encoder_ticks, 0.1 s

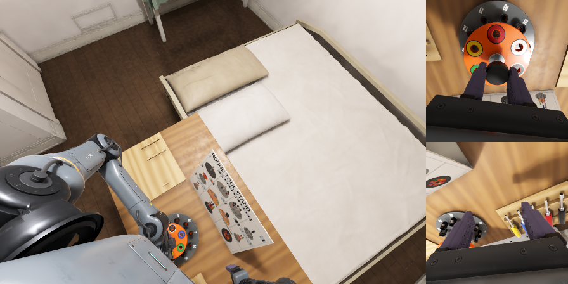R joints 43 49 -120 123 -37 -44 -1, 63 -173 171, -20 15 -97, -60 -80 0, 80. L joints 19 36 -108 120 -40 -78 108, 6 108 170, 1 0 -100, 57 82 0, 37. Torso joints 745. Base. Camera 204 34 1012, 29 22 -93, 61 -79 0
2541,2610,679,3452,1632,1552,2036,80,2261,2461,823,3419,1596,1156,3281,37,745,0,0,2048

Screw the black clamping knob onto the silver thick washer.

2540,2609,679,3450,1633,1552,2035,80,2289,2449,786,3402,1616,1177,3292,27,746,0,0,2048
